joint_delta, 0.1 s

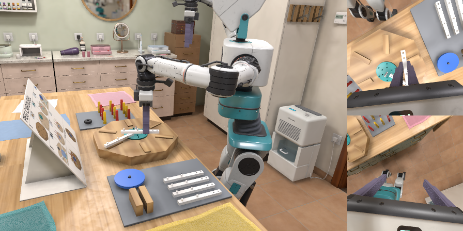R joints 153 38 -112 102 -39 101 -120, 329 -174 1250, 0 0 -100, 0 -100 0, 128. L joints 113 75 -110 108 96 -91 46, 407 397 987, -1 0 -100, -25 97 0, 13. Torso joints 386. Base. Camera 158 1313 1442, 14 -91 -38, -98 -17 5

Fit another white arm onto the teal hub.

R500500500498501501499500 L505385484401537526443487
